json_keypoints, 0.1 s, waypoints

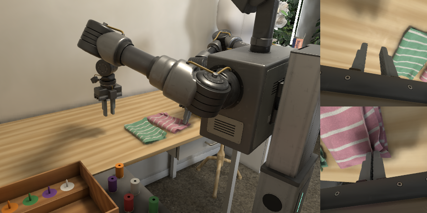R 416 -147 811, 9 20 -98, -10 -97 -21, 2. L 595 187 903, 0 0 -100, -13 -99 0, 26. Base. Camera -285 849 1392, 61 -69 -39, -74 -67 4
{"right": {"points": [404.9, -170.3, 928.1, 416.8, -135.8, 813.2, 414.5, -157.3, 808.7]}, "left": {"points": [594.5, 186.8, 1023.0, 591.6, 164.2, 903.0, 597.8, 209.3, 903.0]}, "base": [0.0, 0.0, 0.000]}

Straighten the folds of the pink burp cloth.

{"right": {"points": [406.6, -163.6, 925.4, 417.5, -134.9, 808.8, 414.4, -159.0, 805.1]}, "left": {"points": [594.6, 186.9, 1022.9, 591.7, 164.4, 902.9, 597.9, 209.5, 902.9]}, "base": [0.0, 0.0, 0.001]}
